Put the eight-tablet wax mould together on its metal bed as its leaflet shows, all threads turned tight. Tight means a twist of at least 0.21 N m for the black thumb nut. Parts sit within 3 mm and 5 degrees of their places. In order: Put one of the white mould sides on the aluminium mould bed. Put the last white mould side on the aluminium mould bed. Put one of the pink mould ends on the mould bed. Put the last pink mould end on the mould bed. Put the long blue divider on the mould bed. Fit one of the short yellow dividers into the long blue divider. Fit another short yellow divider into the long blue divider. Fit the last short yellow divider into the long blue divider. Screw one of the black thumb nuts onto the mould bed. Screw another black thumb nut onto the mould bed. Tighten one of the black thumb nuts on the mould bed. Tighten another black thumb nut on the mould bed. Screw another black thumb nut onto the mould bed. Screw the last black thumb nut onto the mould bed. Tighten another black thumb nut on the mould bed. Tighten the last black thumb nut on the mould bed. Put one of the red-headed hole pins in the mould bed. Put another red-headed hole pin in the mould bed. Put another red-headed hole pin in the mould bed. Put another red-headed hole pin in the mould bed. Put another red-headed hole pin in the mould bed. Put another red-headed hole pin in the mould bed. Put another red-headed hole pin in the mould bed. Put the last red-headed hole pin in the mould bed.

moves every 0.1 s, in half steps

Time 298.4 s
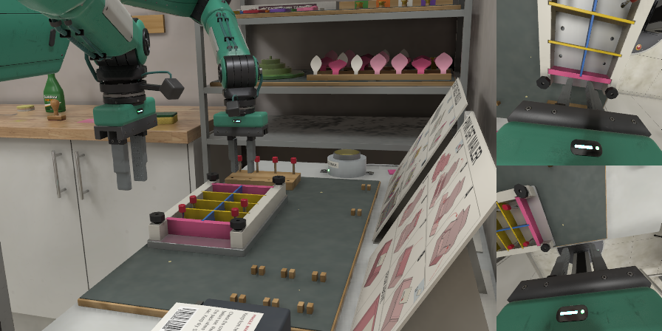C514 R455558458500600501469501405040e447473370 L497578547500600499405500530027e473483628

L564498583
L566496584
L566496584
L563498582
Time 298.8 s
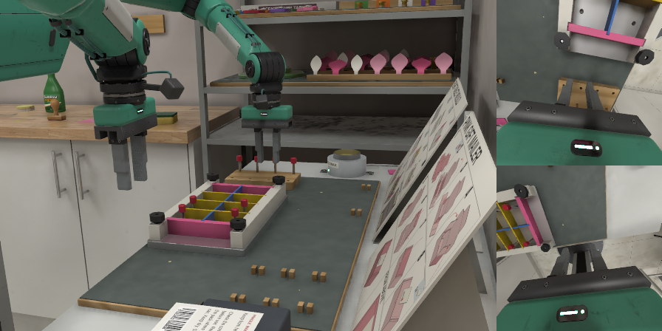C514 R455558458500600501469501405040e447473370 L512578566500600499405500531027e465479635

L561498581
L553496570503500499500e499490502
L544496558
L530498537
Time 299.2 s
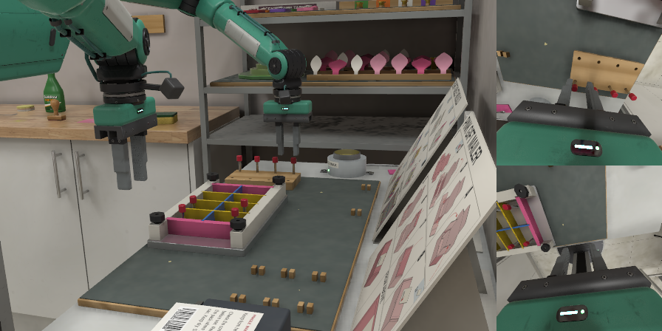C514 R455558458500600501469501405040e447473370 L524578582500600500405500531027e463477636

L515498522
L505496507
hold
L498498499
hold
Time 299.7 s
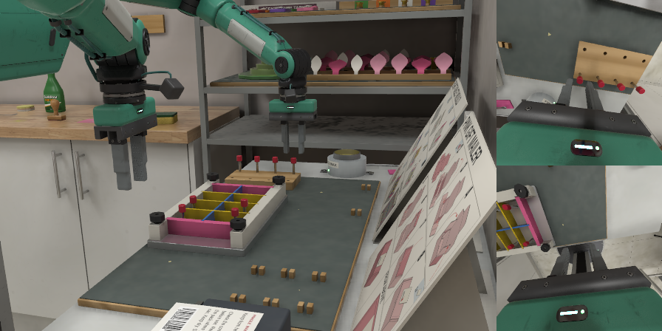C514 R455558458500600501469501405040e446473370 L526578585500600500405500530027e463477636

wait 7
L497496496
hold
L496498498
hold
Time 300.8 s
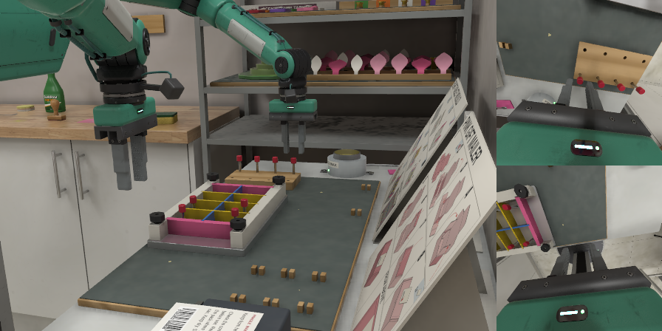C514 R455558458500600501469501405040e446473370 L526578584500600500405500531027e463477636

L497500501
L496510498
L496522498
L496526498
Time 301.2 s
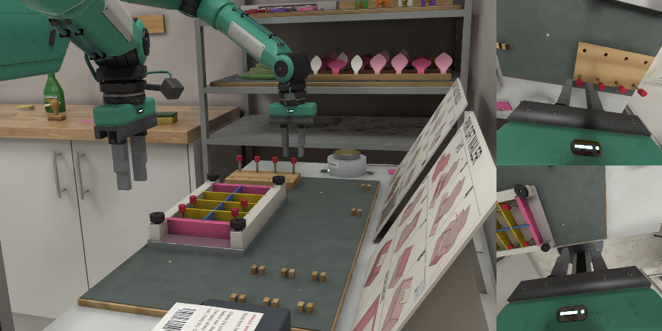C514 R455558458500600501469501405040e446473370 L526580584500600500405500531027e464478636

L496522498
L496512500
hold
hold
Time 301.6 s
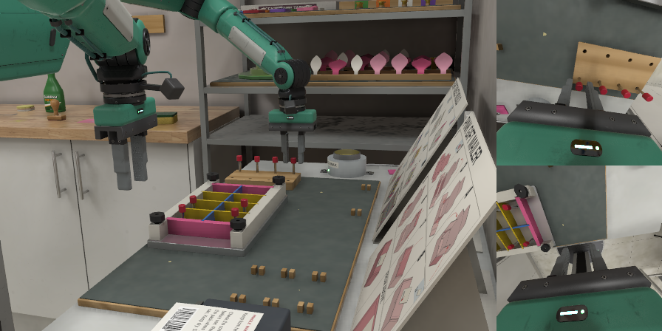C514 R455558458500600501469501405040e447473370 L526584585500600500405500531027e465479635

L498496499500500500483
hold
hold
hold
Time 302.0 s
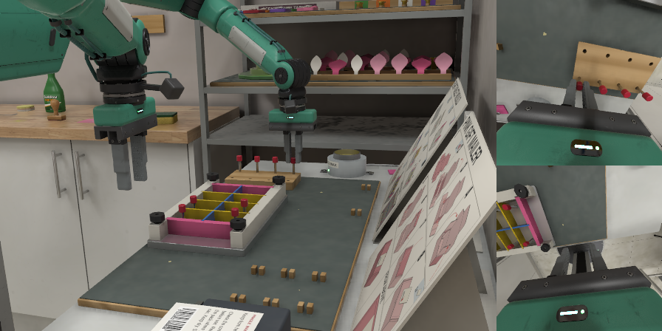C514 R455558458500600501469501405040e446473370 L526584585500600500405500530013e465479635

L497496496
L497484496
L496468498
L496444498
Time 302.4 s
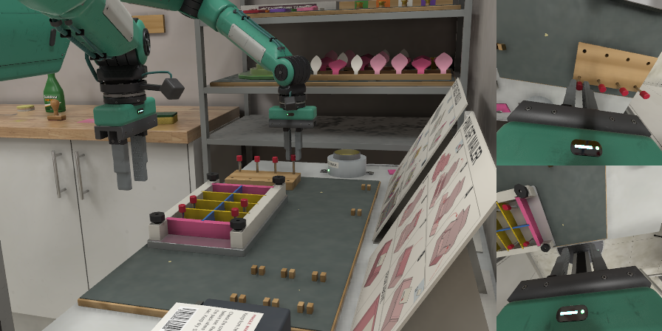C514 R455558458500600501469501405040e446473370 L526581584500600500405500531013e464478636

L492426489
L482430458
L470448429
L465472408e531498480
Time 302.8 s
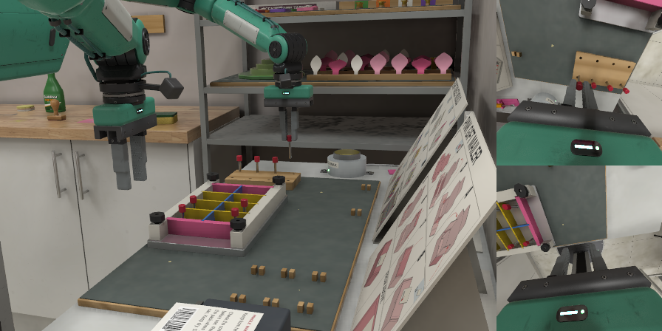C514 R454558458500600501469501405040e446473370 L523567576500600500405500530013e462476637

L461490399
L459498398
L457498399
L457498399
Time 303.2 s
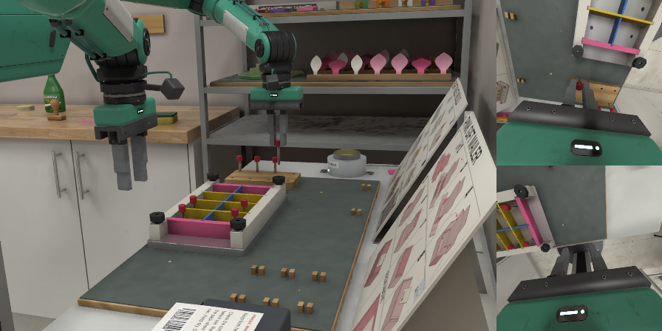C514 R455558458500600501469501405040e447473370 L514566554500600500405500530013e472478630

L457498399
L459498398e557516440
L459500398e559514434
L459510403
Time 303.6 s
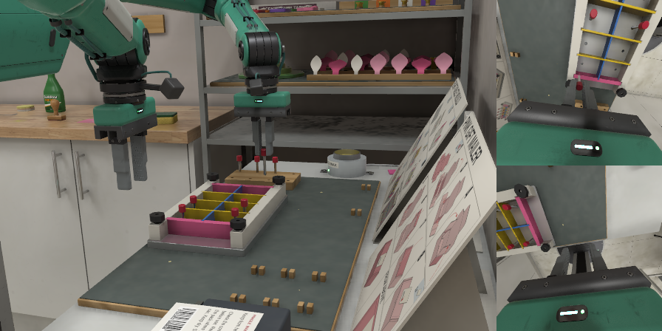C514 R455558458500600501469501405040e447473370 L506566532500600500405500530013e483481617

L463524414
L475542441
L487554470
L492544489
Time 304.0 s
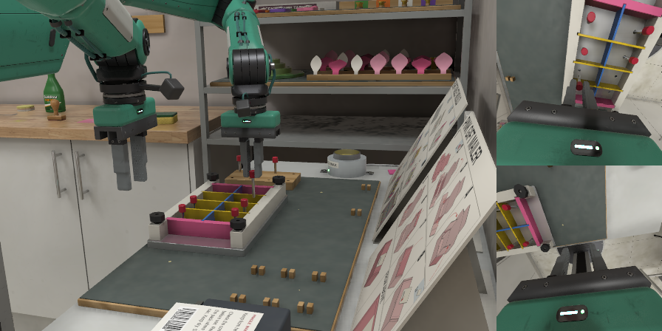C514 R455558458500600501469501405040e447473370 L501575519500600500405500530013e490489606

L496526498
L498512499
hold
L498498499
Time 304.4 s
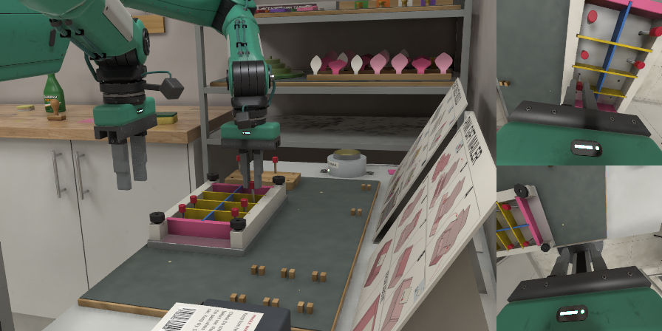C514 R455558458500600501469501405040e447473370 L500579519500600500405500531013e490491605

hold
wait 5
L497504501497500501500
L497512501
L498514499497500501500
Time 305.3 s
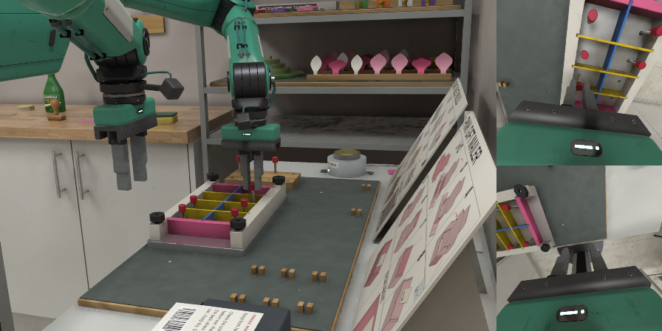C514 R455558458500600501469501405040e447473370 L500580519499600499405500530013e490492605

L498514499
L498514499
L496512498
L496506498
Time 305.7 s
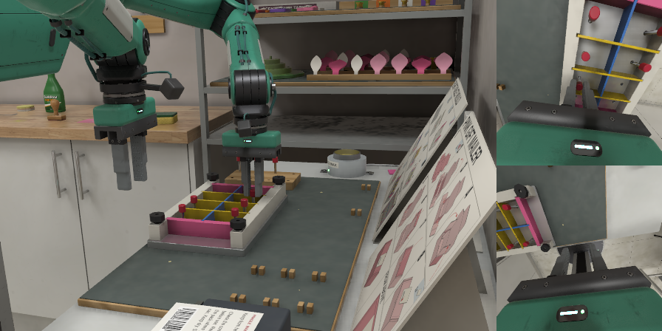C514 R455558458500600501469501405040e447473370 L501584519499600498405500531013e490493605

hold
hold
hold
hold
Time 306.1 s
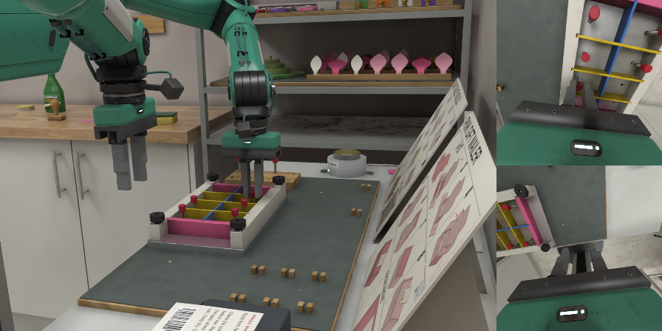C514 R455558458500600501469501405040e447473370 L500584519499600498405500531013e490493605

hold
hold
hold
hold
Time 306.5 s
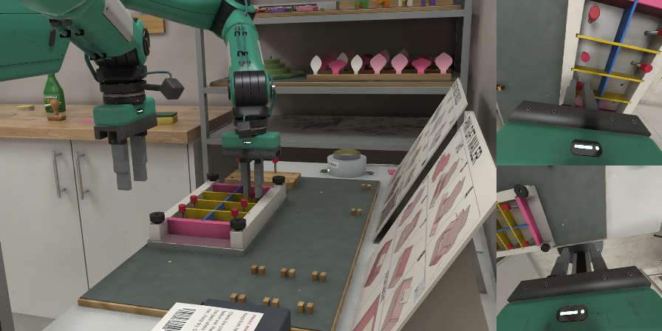C514 R455558458500600501469501405040e447473370 L500584519499600498405500531013e490493605

L497498501
L497496501500500500517
hold
hold
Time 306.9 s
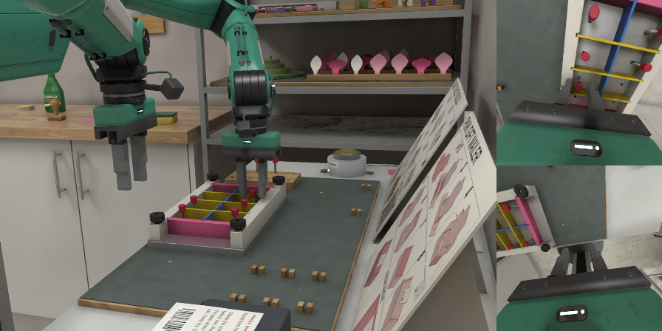C514 R455558458500600501469501405040e447473370 L500584519499600498405500531030e490493605

hold
L498496499
L498488499
L497476505
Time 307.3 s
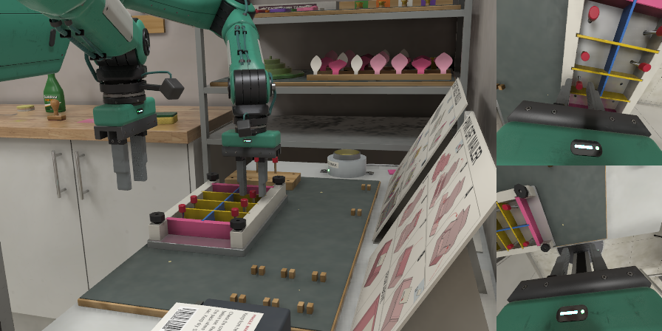C514 R455558458500600501469501405040e447473370 L500583519499600498405500531030e490493605

L494472533e488474530
L491472563
L488482589
L486492602501500498497
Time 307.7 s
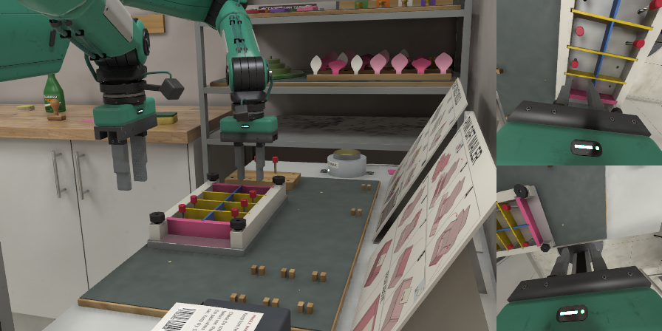C514 R455558458500600501469501405040e447473370 L499578531499600498405500530030e483487617

L486498606
L486500606
L486498606502500501500
L487498604
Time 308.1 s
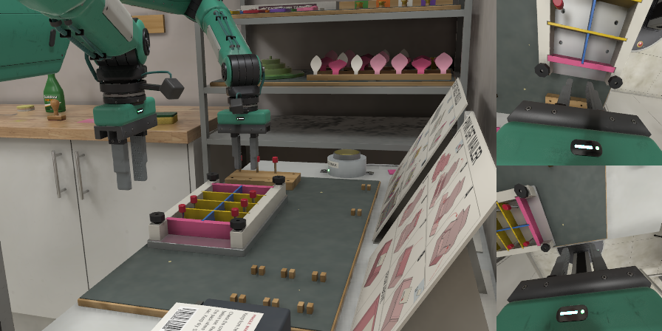C514 R455558458500600501469501405040e447473370 L497578555500600498405500531027e467481633

L487498604
L486498606503500499500
L487498604
L487498600
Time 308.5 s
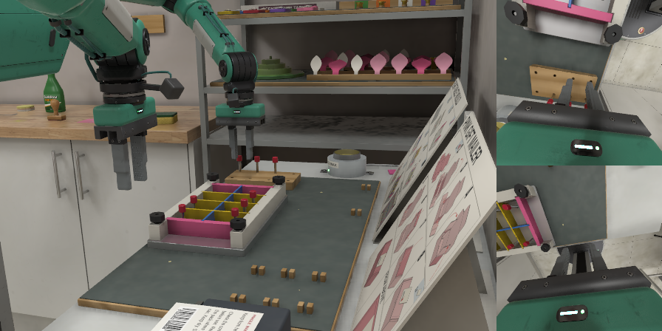C514 R455558458500600501469501405040e446473370 L494578578500600499405500531027e450474644

L487496586
L490496569
L492498548
L495498529
